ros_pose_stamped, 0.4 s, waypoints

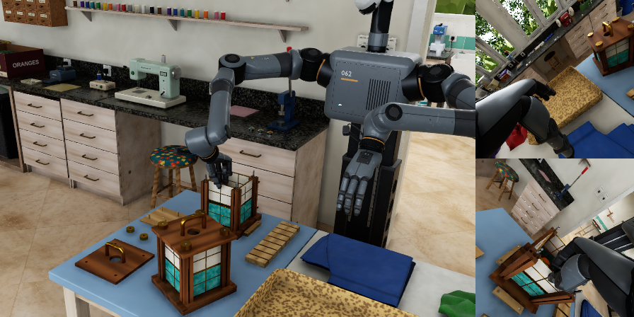R 479 -342 175, -7 16 -98, -99 -11 5, 0, tips 17 40 122, 24 53 124, 6 53 124, -14 43 57. L 540 122 282, 0 0 -100, -100 0 0, 96, tips 17 13 122, 29 -106 123, 6 -107 125, -18 -107 121. Base. Camera 1637 427 824, -79 -48 -37, -53 85 3
right_pose: {position: {x: 0.4792, y: -0.3424, z: 0.1753}, orientation: {x: -0.740, y: 0.666, z: 0.080, w: 0.037}}
right_gripper: {position: 0.0000}
right_thumb: {thumb_x: 0.0168, thumb_y: 0.0396, thumb_z: 0.1222}
right_index: {index_x: 0.0241, index_y: 0.0534, index_z: 0.1244}
right_middle: {middle_x: 0.0056, middle_y: 0.0527, middle_z: 0.1240}
right_ring: {ring_x: -0.0135, ring_y: 0.0426, ring_z: 0.0566}
left_pose: {position: {x: 0.5400, y: 0.1222, z: 0.2815}, orientation: {x: 0.707, y: -0.707, z: -0.001, w: 0.002}}
left_gripper: {position: 0.0960}
left_thumb: {thumb_x: 0.0169, thumb_y: 0.0126, thumb_z: 0.1220}
left_index: {index_x: 0.0291, index_y: -0.1060, index_z: 0.1235}
left_middle: {middle_x: 0.0056, middle_y: -0.1069, middle_z: 0.1246}
left_ring: {ring_x: -0.0180, ring_y: -0.1070, ring_z: 0.1210}
base: {forward: 0.0000, left: 0.0000, turn_left: 0.000}

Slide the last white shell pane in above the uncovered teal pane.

right_pose: {position: {x: 0.4784, y: -0.3425, z: 0.1681}, orientation: {x: -0.740, y: 0.666, z: 0.079, w: 0.037}}
right_thumb: {thumb_x: 0.0227, thumb_y: 0.0743, thumb_z: 0.1033}
right_index: {index_x: 0.0221, index_y: 0.0325, index_z: 0.1135}
right_middle: {middle_x: 0.0056, middle_y: 0.0366, middle_z: 0.1146}
right_ring: {ring_x: -0.0135, ring_y: 0.0427, ring_z: 0.0566}
left_pose: {position: {x: 0.5395, y: 0.1226, z: 0.2817}, orientation: {x: 0.707, y: -0.707, z: 0.000, w: 0.002}}
